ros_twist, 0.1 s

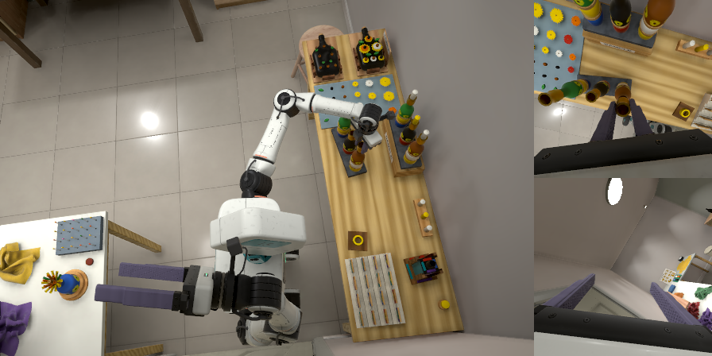R -105 -147 1023, -97 8 24, -20 36 -91, 128. L 447 426 240, 0 0 -100, 48 -88 0, 31. Base. Camera 224 -209 1694, -10 33 -94, 99 0 -10

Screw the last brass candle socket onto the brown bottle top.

right_twist: {linear: {x: 0.000, y: 0.000, z: 0.000}, angular: {x: 0.00, y: 0.00, z: 0.00}}
right_gripper: {position: 0.128}
left_twist: {linear: {x: -0.004, y: 0.002, z: -0.033}, angular: {x: 0.00, y: 0.00, z: 0.00}}
left_gripper: {position: 0.000}
cmd_vel: {linear: {x: 0.000, y: 0.000}, angular: {z: 0.00}}
